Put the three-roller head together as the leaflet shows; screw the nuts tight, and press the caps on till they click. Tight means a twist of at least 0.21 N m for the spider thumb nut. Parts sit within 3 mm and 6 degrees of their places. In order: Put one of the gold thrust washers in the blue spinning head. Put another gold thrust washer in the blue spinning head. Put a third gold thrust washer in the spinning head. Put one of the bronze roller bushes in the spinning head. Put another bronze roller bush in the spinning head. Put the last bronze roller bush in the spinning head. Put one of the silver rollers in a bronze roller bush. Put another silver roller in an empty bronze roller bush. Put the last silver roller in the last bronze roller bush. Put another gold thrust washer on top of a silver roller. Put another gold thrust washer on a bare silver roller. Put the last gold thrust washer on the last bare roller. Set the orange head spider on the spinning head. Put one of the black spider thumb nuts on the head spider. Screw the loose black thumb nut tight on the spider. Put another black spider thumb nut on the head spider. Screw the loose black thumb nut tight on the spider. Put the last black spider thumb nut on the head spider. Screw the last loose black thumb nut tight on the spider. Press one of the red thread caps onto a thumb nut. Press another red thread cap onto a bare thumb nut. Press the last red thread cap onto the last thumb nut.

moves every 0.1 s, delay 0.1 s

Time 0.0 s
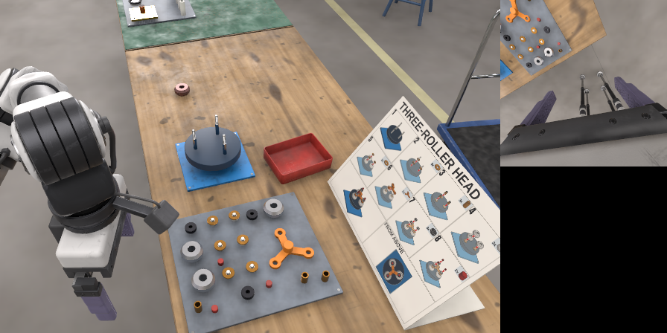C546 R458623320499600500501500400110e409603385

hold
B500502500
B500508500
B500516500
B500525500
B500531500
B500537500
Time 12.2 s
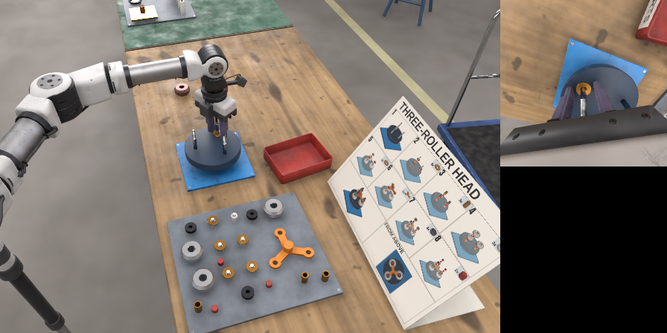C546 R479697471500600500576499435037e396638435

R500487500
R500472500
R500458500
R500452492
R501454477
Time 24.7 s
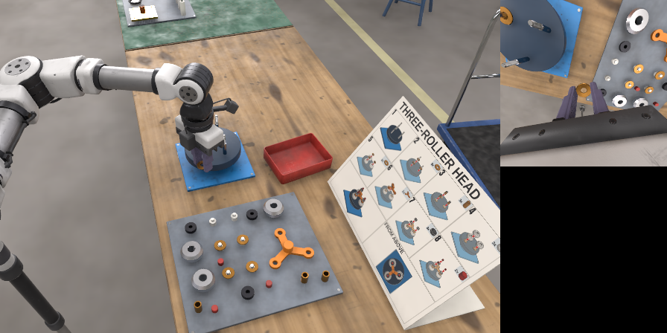C546 R473678424500600499572499431025e384628435

R487481548
R487485548
R488490544
R490494537
R493498526
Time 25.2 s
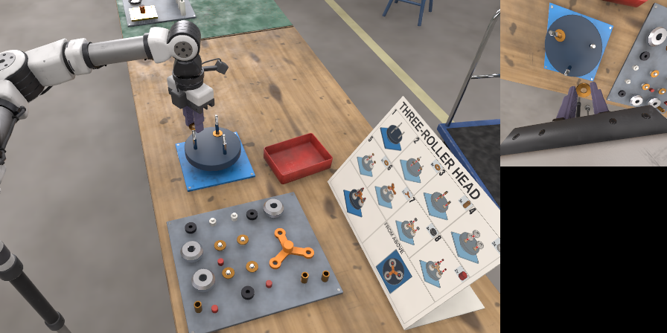C546 R467669448500600499572499431025e379625434

R495499517
R498500508
R499500503
hold
hold
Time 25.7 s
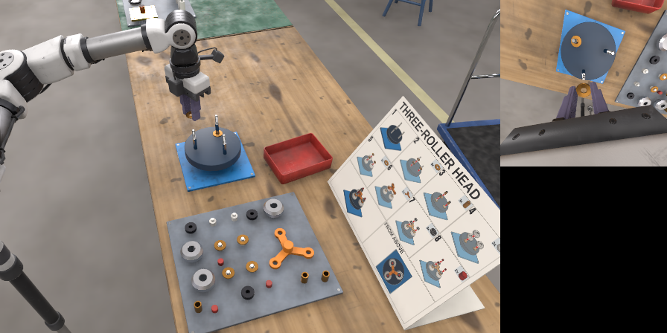C546 R465668456500600499572499431025e378625434

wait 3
R500508500
R500517500
R500525500
R500526500
R500522500
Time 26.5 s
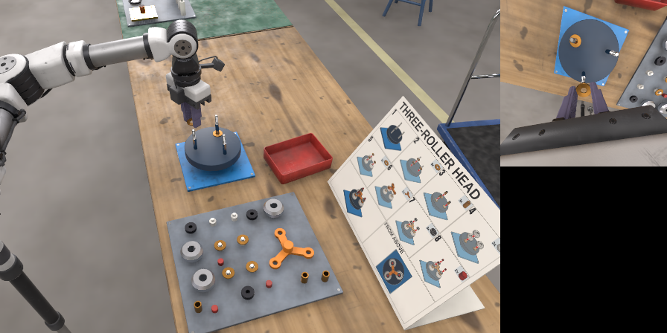C546 R465675456500600499572499431025e378627435

R499518500
R500517500
R500520501
R500520501
R500519500
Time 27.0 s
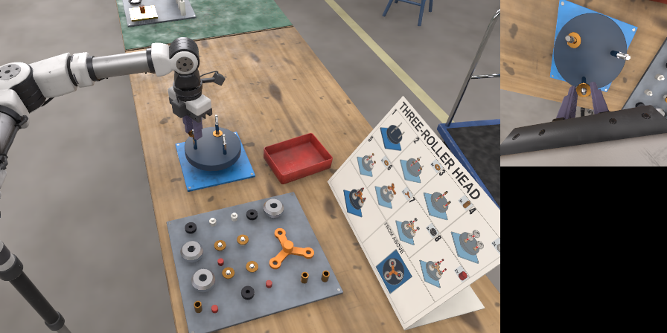C546 R465685456500600499572499431025e377633435

R500521500501500500500
R500523500
R500522500
R500517500
R499510500
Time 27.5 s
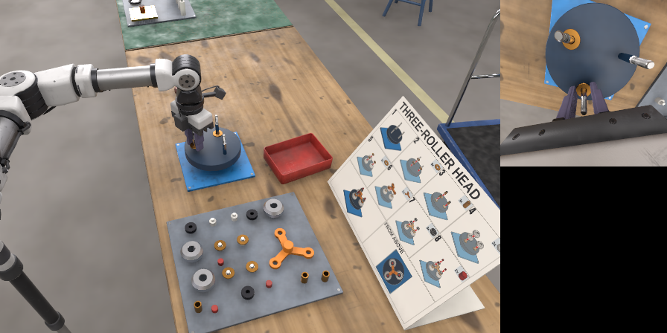C546 R465696456500600500572500431025e377638436

hold
hold
R500500500
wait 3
R500500500500500500514
R500500500500500500512
hold
hold
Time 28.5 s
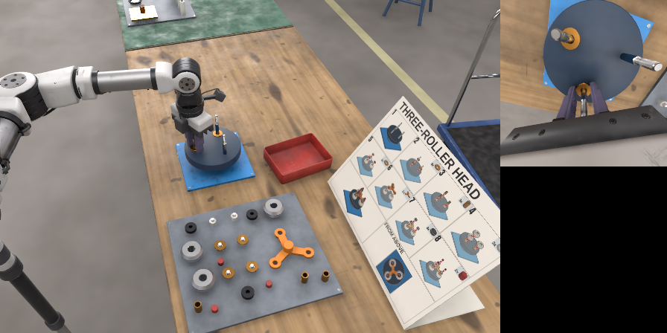C546 R465697456500600500572500431025e377639436

hold
hold
R500497500
R500490500
R500479500
R500466500
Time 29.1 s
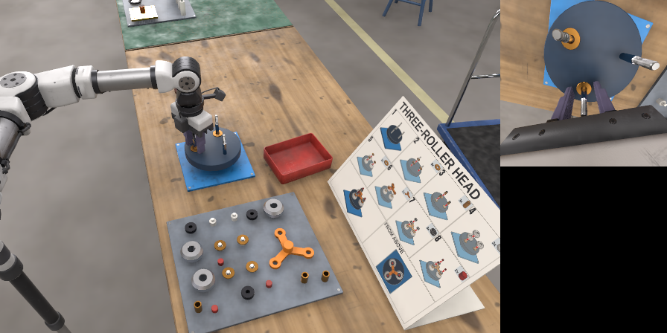C546 R465695456500600500572500431037e377638435

R501456496
R506452488
R511460477
R518476464
R522494455
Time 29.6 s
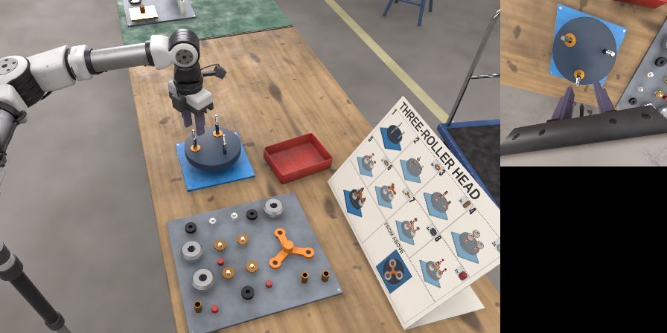C546 R467676451500600500572500431037e378628435

R524508452
R524516453
R523521455
R522524455
R522525456
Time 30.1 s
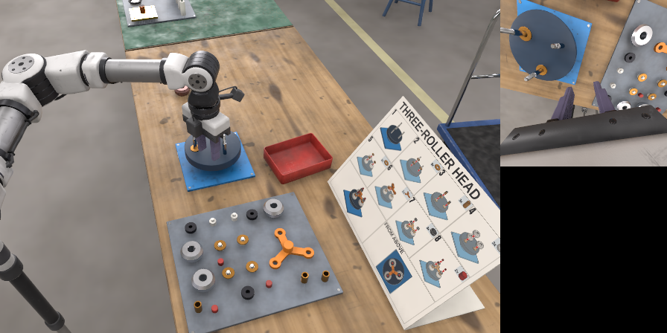C546 R478679429500600500572500431037e388628435

R522525456
R522525456
R522525456
R522525456
R521524458
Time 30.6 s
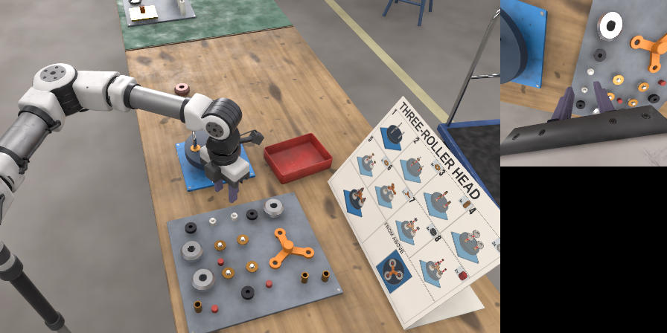C546 R488691407500600500572500431037e402633433

R518521463
R514516471
R510511480
R506507488
R503503494
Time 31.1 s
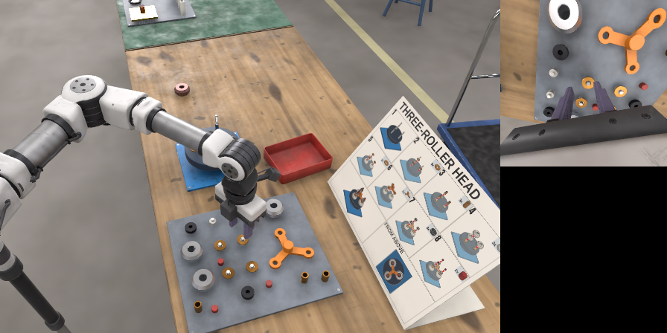C546 R496701390499600500572501431037e416637429

hold
R500500500
hold
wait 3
R500507500
R500514501e500511501
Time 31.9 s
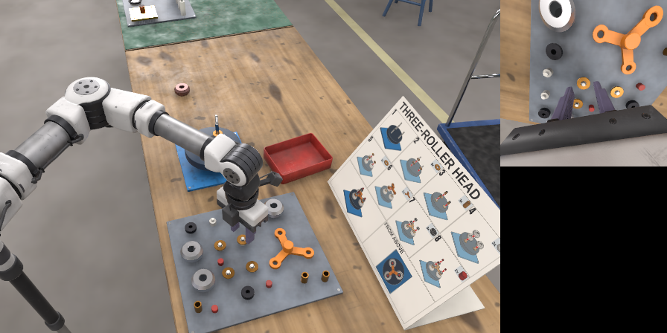C546 R497702388500600500572500431037e417637429

R500516501
R500513501
R500507500
hold
hold
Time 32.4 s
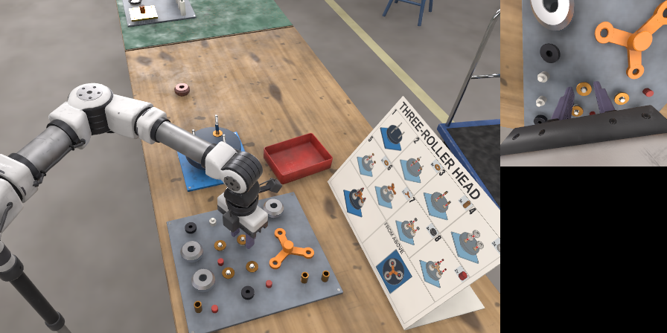C546 R497708389500600500572500431037e417641429

R500500500500500500482
hold
hold
hold
hold
hold
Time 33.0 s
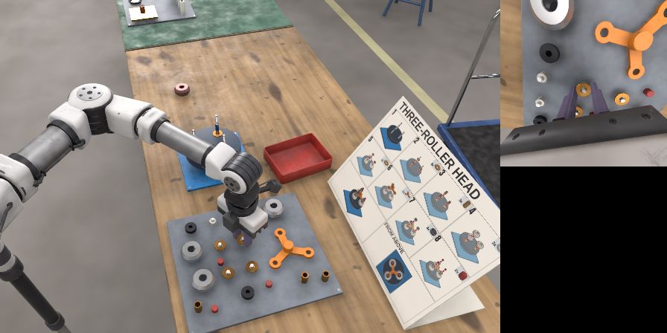C546 R497708389500600500572500431025e417641429

R500500500500500500493
R500500500500500500504
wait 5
R500493500
R500485500
R499472503
R498463507
R496457519
R493459532
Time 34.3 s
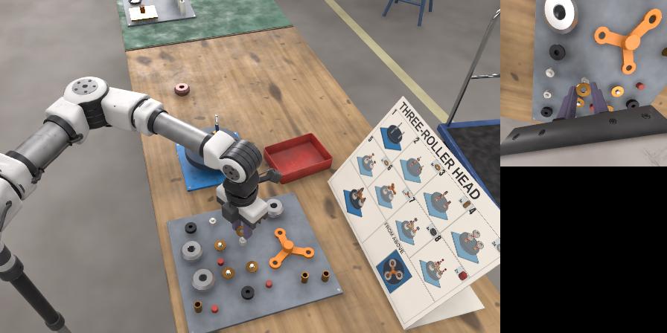C546 R497698390500600500572500431025e416636429

R491465544
R490470548
R490473550
R490473551
R489475552500500500500
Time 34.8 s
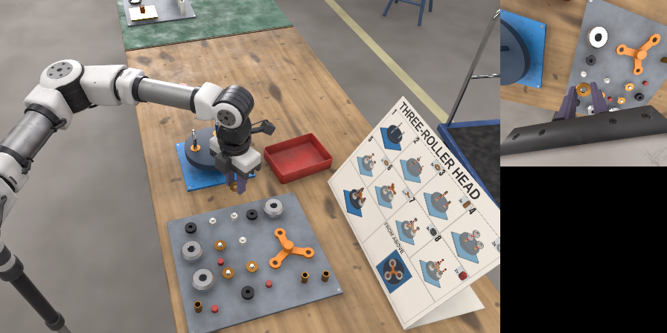C546 R493681410500600500572500431025e405628432

R489477553
R489481553
R489485553
R490490549
R491493543
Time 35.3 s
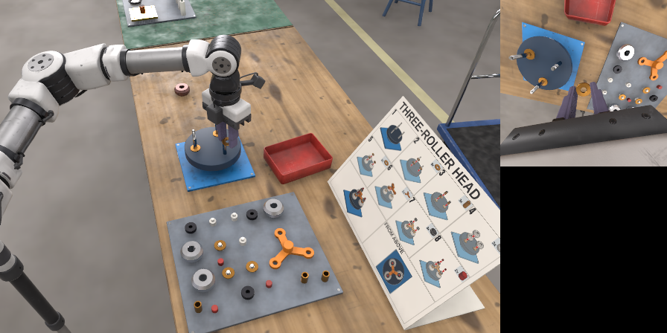C546 R488670436500600499572499431025e398624433

R494497531
R496499520
R498500510
hold
hold
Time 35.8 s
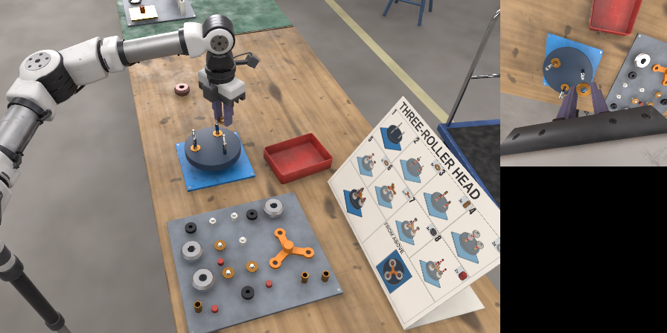C546 R485668451500600500572500431025e397624433

hold
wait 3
R500509500
R500518500
R500525500
R500525500
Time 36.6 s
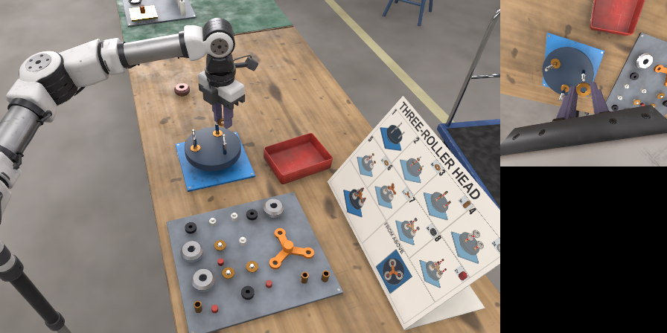C546 R485671451500600500572500431025e397625433

R500522500
R500518500
R500518500
R500519501
R500520501
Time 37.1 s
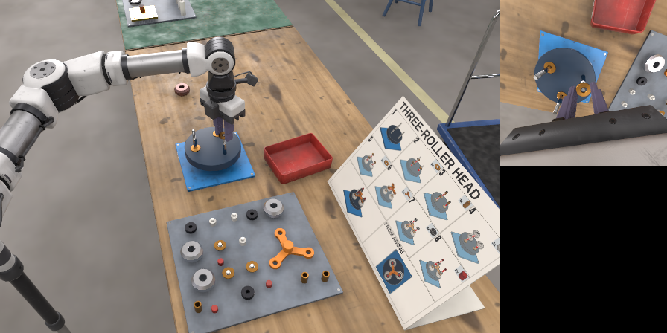C546 R485682451500600500572500431025e396631434

R500519500
R500521500
R500523500
R499522500
R500517500
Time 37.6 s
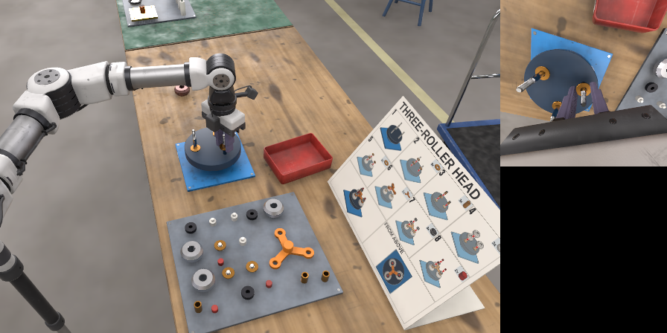C546 R485693451500600500572500431025e396636435

R500509500
R500504500
hold
hold
R500501500500500500514
R500501500500500500512
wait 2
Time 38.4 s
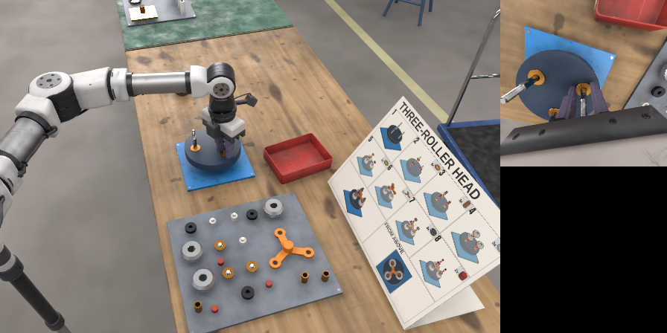C546 R485697451500600500572500431025e396638435

hold
hold
R499496500
R499487500
R500472500
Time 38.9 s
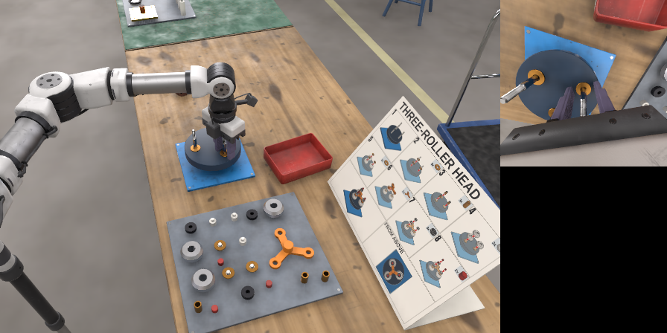C546 R485697451500600500572500431037e396638435

R501457500
R505450493
R510452481
R518467466500500500488
R524486455e521496496
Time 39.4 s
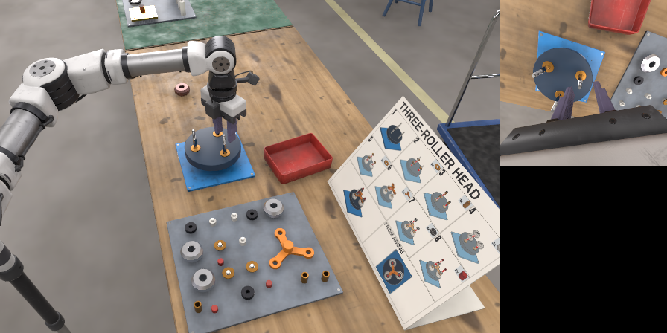C546 R486677448500600500572500431037e397628434

R527503450e525504496
R528512449e527507495
R528516449e528507493
R528518449e531507491
R528518450
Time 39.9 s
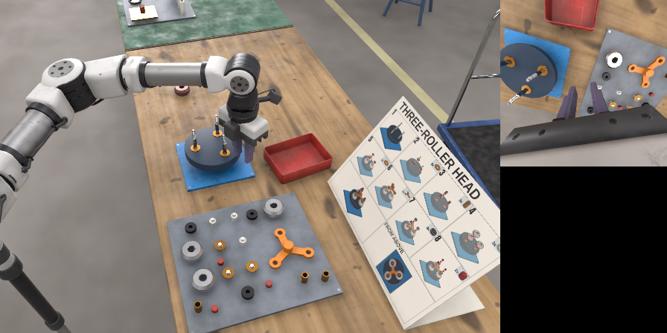C546 R499677424500600500572500431025e409628431

R527518450
R527518450
R528518450
R528519450
R528518449
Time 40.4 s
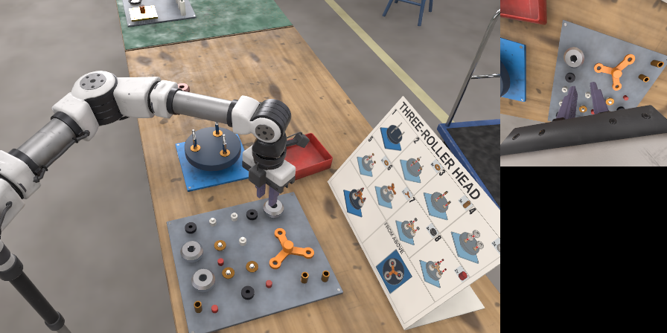C546 R512686399500600500572500431025e426631424

R527518450
R527518450
R526518453
R523516458
R518512467
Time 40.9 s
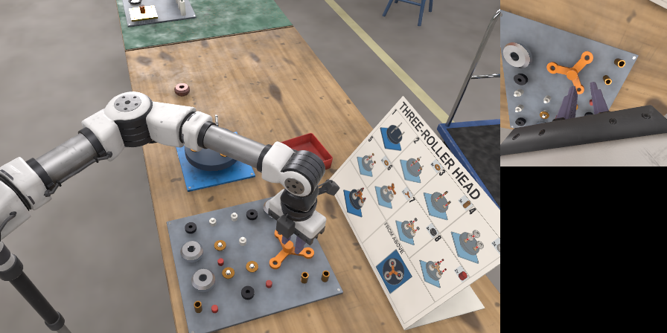C546 R526695374500600500572500431025e444636412

R512507477
R507504487
R503502495
hold
hold
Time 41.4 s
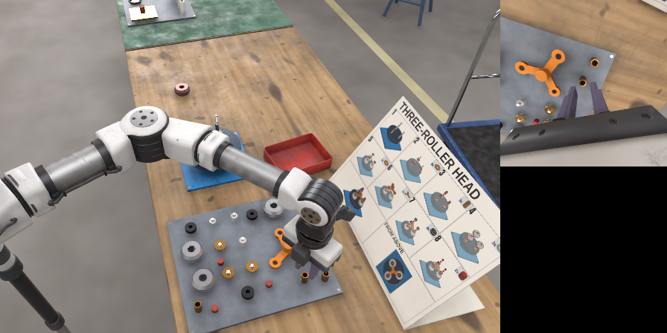C546 R532699363500600500572500431025e451638404

hold
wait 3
R500505501
R500511502
R500518502
R500520501
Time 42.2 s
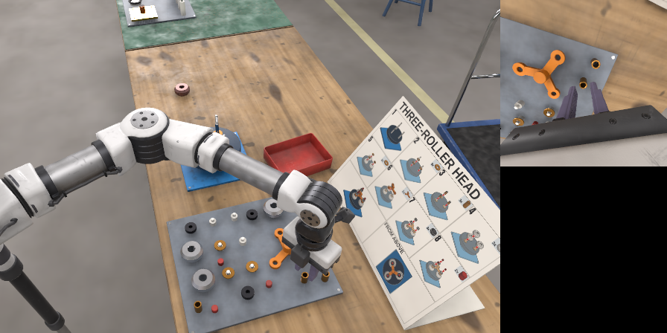C546 R531702364500600500572500431025e451639405

R500517500
R500512500
R500506500
hold
hold
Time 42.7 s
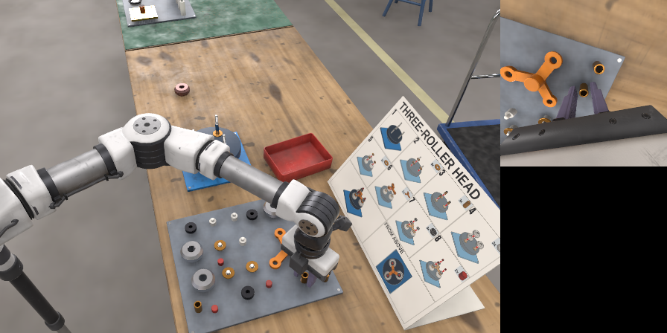C546 R531708364500600500572500431025e451642404

R500500500499500500483
hold
hold
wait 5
R500492500
R500483501
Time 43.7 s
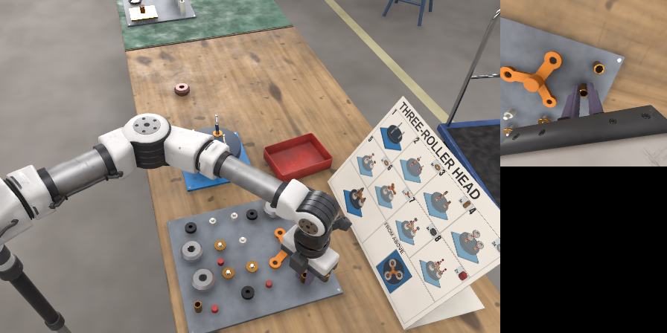C546 R531708364500600499572499431015e451642405

R498470504
R495462509
R488461523
R481467538
R476475548500500501500
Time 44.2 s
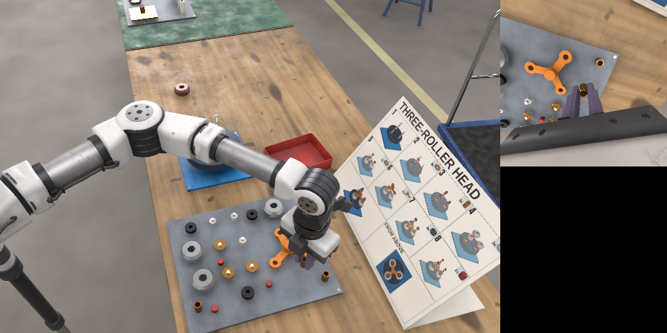C546 R529694368500600499572499431015e448635408

R474482551
R474485552
R474485553500499500500e464496524
R473485552e466496521
R474485552500499500500e467495518
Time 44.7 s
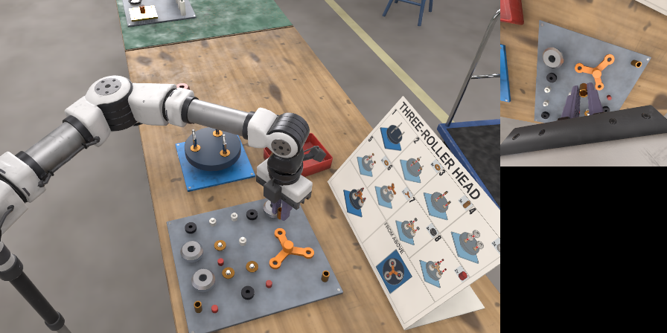C546 R517684393500600499572499431015e431630421

R474485552501499501500e468494515
R474484553501498501500
R474484552500498500500
R473485552500498500500
R473487552
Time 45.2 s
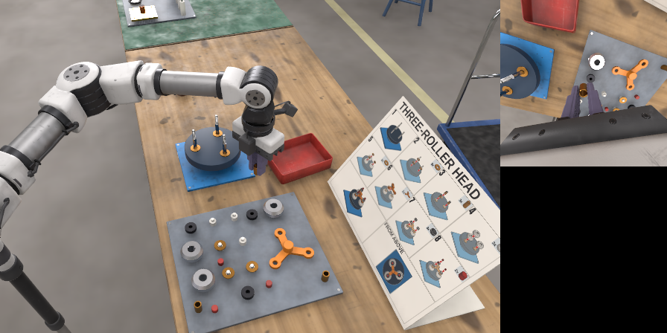C546 R504676419500600500574500433015e415627429

R473489553500499500500
R473492554500499500500
R473494554500498500500
R473497554
R474498553
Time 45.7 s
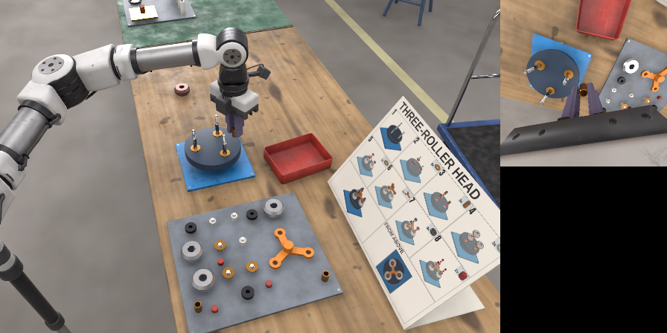C546 R491671446501600499575499434015e403626432

R476500548501499501500
R480500541
R485500530
R490500520
R495500510
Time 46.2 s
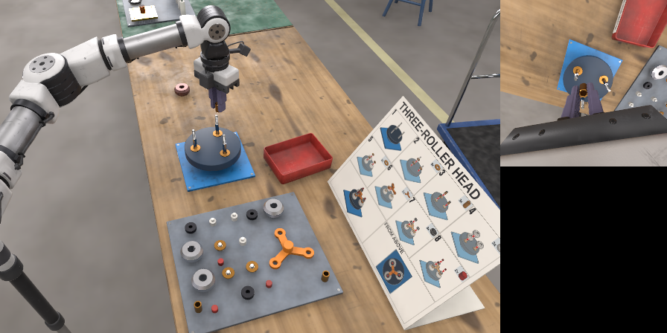C546 R480671468500600499576500435015e398626433

hold
hold
hold
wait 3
R499508500
R499516500
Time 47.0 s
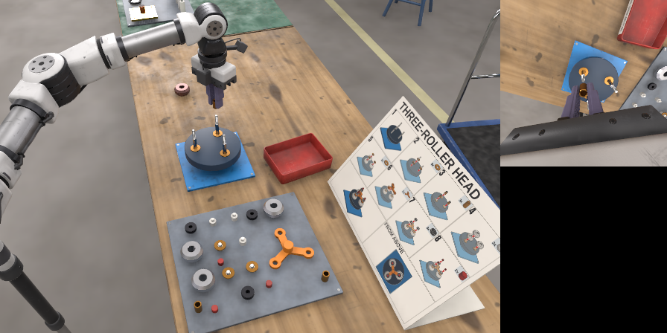C546 R479671471500600500576500435015e398626433

R499519500
R500517500
R500517500
R500519500
R500519500500500499500
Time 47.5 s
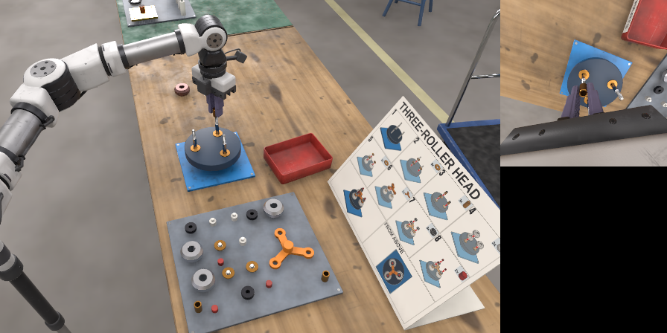C546 R479679471500600500576500435015e397630434

R500520500
R500521500
R500522500
R500521500
R500517500
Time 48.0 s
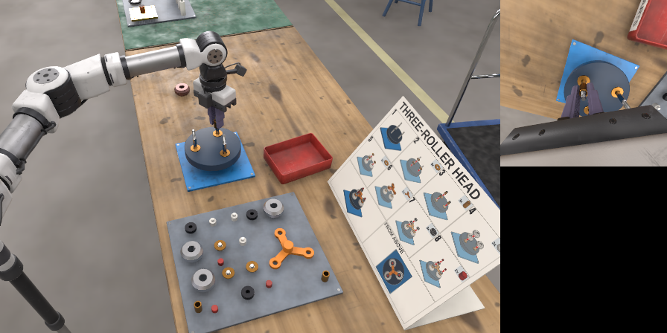C546 R479689471501600500576499435015e396635435

R500509500
hold
R500500500
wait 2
R500500500500500500514
R500500500500500500510
hold
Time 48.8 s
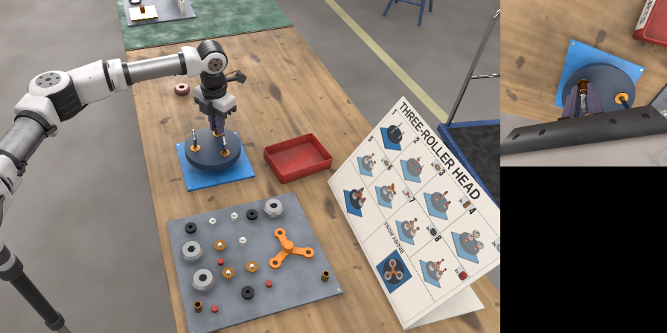C546 R479694471501600500576499435015e396637435

hold
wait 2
R500495500
R500486500
R500472499
R500459497
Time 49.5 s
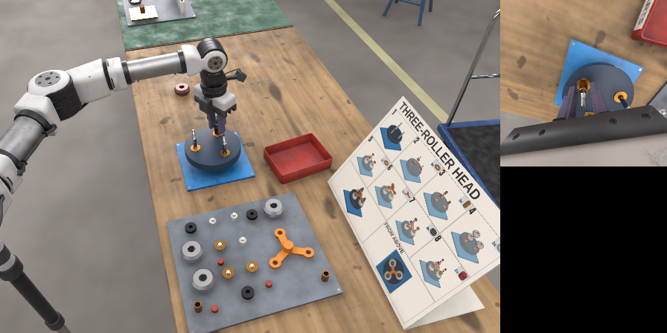C546 R479692471501600500576499435025e396636435

R500455486
R499461469
R498475454
R498487446500501501500
R498498443
